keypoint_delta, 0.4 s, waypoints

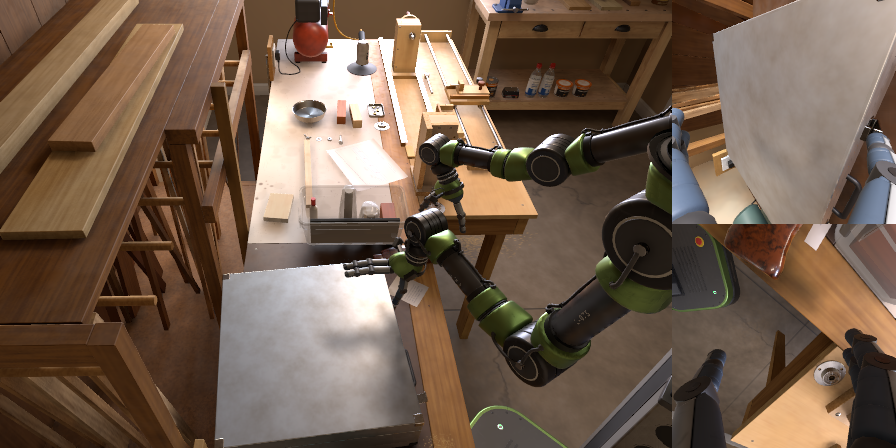R 351 1022 1097, 0 100 0, -73 0 69, 126, tips 0 -75 146, 12 74 147, -12 74 147. L 100 949 750, -72 69 -9, 68 72 9, 126, tips 0 96 133, 12 -101 130, -12 -101 130. Camera 1108, 1 69 72, 100 -1 0

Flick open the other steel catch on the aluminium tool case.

R499501502500500500500500501 L523524504484496496498484497t500511490i500499499m500499499
